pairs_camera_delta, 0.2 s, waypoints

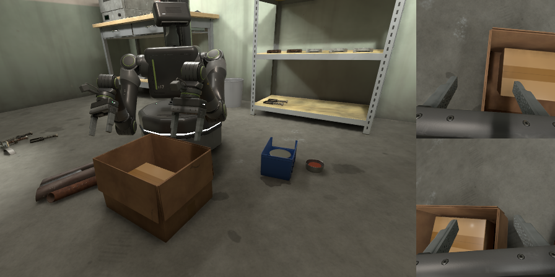R -415 -27 848, -2 96 -28, -87 12 48, 90. L -76 -9 729, -14 99 3, -83 -13 54, 90. Camera 616, -4 -92 -39

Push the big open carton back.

done
